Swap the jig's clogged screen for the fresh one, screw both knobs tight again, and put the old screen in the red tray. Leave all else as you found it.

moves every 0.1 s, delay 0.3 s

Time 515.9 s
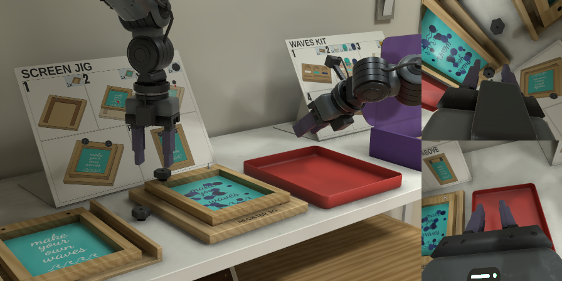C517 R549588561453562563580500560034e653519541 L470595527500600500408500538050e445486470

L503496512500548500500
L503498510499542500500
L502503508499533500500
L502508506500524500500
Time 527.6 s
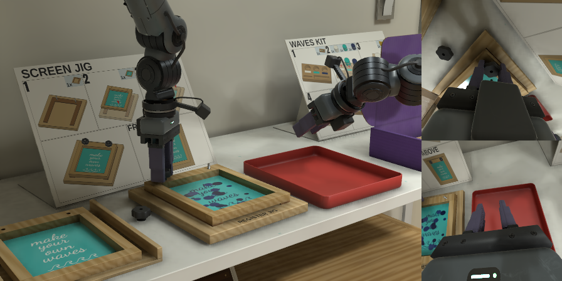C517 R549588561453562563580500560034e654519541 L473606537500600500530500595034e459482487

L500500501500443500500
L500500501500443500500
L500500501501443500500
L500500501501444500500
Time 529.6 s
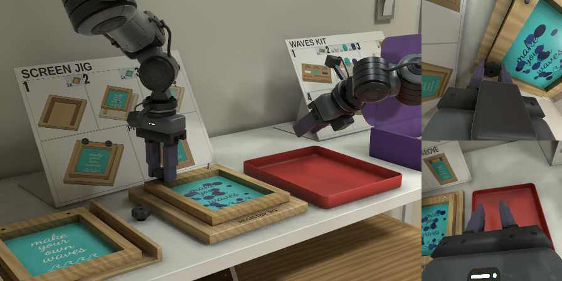C517 R549588561453562563580500560034e654519541 L473606537500600500578500437034e457512470

L500500500500444500500
L500500500500443500500
L500500500500443500500
L501500500500445500500
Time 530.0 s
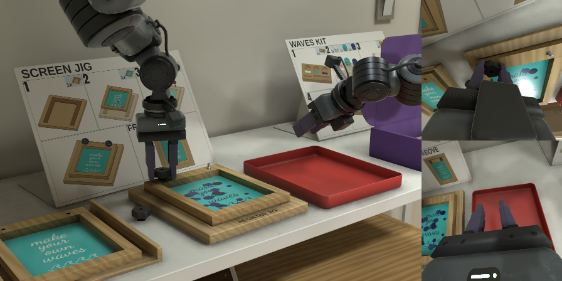C517 R549588561453562563580500560034e654519541 L473606537500600500595500530034e459517468

L501500501500455500500
L501500501500467500510
L501500501500481500507
hold
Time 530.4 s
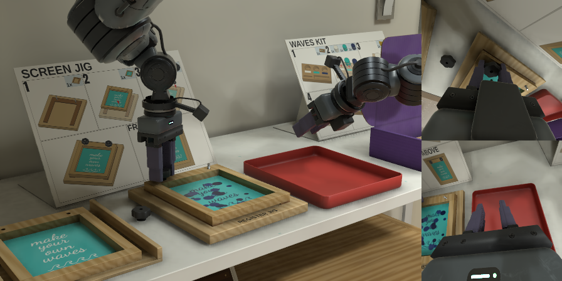C517 R549588561453562563580500560034e654519541 L473606536500600500541500591034e462521466

hold
hold
hold
hold
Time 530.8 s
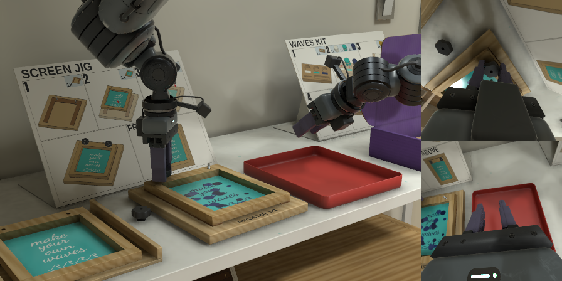C517 R549588561453562563580500560034e654519541 L473606536500600500518500598034e463523466

hold
L500500500500503500500
L499500499500514500500
L500500500500527500500
L500500500500541500500
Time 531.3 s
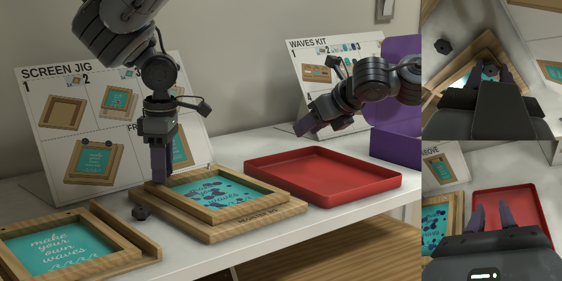C517 R549588561453562563580500560034e654519541 L473606537500600500518500598041e463523466

L500500500500552500500e492488503
L499500499500556500500
L499499500500556500500
L501500500500556500500
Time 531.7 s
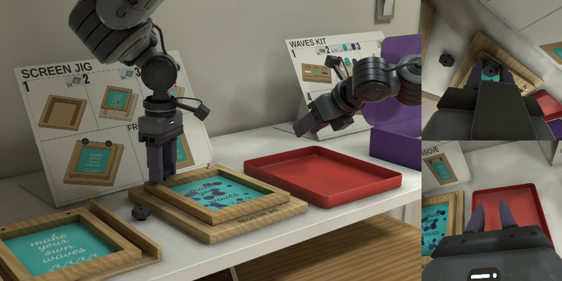C517 R549588561453562563580500560034e654519541 L473606537500600500555500583041e462521467

L500500501500556500500
L499500500500557500500
L500500500500557500500
L500500500500556500500
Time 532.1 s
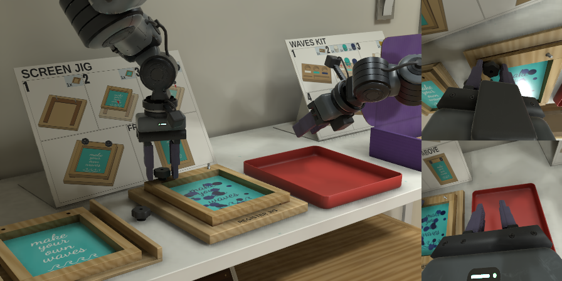C517 R549588561453562563580500560034e654519541 L473606537500600500599500512041e459516468

L500499500500556500500
L500499500500557500500e495486506
L501500500500557500500
L500500500500556500500
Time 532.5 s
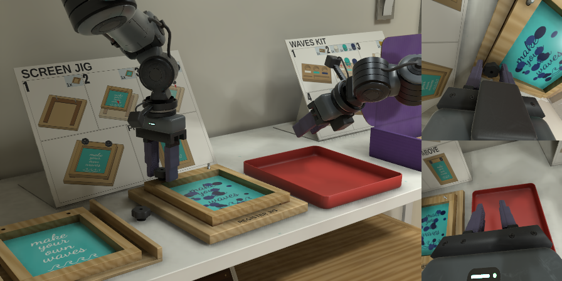C517 R549588561453562563580500560034e654519541 L473606537500600500572500431041e457512470

L500500500500556500500
L500500500500557500500
L501500500500557500500
L500499500500556500500
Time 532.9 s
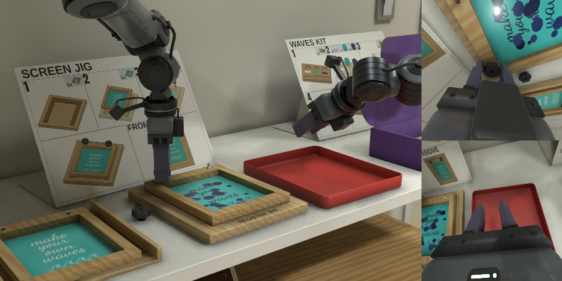C517 R549588561453562563580500560034e654519541 L473606537500600500493500400041e455506473

L500499500501556500500e498484508
L500500500500557500500
L500500500500557500500
L500500500500556500500
